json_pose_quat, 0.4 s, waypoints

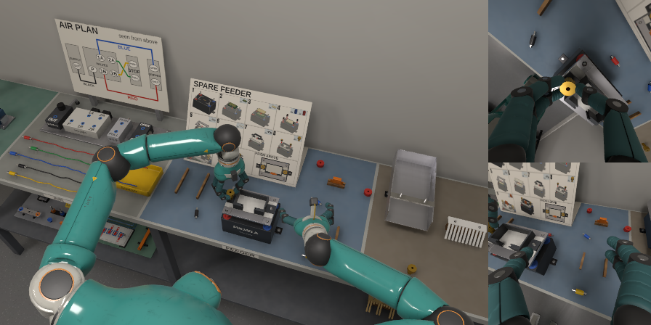R 489 -193 1042, 76 30 -57, 36 -93 0, 113, tips 0 -66 145, 12 64 147, -12 64 146. L 507 38 1010, -1 1 -100, 68 -73 -1, 15, tips 0 16 145, 12 -16 146, -12 -16 147. Base. Camera -178 -278 2054, 59 23 -77, 33 -94 -3
{"right": {"position": [0.489, -0.193, 1.042], "rotation": [0.085, -0.872, -0.161, -0.454], "gripper": 0.113, "thumb": [0.000, -0.066, 0.145], "index": [0.012, 0.064, 0.147], "middle": [-0.012, 0.064, 0.146]}, "left": {"position": [0.507, 0.038, 1.010], "rotation": [0.005, -0.930, -0.367, 0.005], "gripper": 0.015, "thumb": [0.000, 0.016, 0.145], "index": [0.012, -0.016, 0.146], "middle": [-0.012, -0.016, 0.147]}, "base": [0.000, 0.000, 0.000]}

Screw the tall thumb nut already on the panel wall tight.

{"right": {"index": [0.012, 0.063, 0.147], "middle": [-0.012, 0.065, 0.146]}, "left": {"position": [0.506, 0.037, 1.009], "rotation": [0.003, -0.998, 0.056, 0.003], "gripper": 0.000, "thumb": [0.000, -0.001, 0.138], "index": [0.012, -0.002, 0.141], "middle": [-0.012, -0.002, 0.142]}}
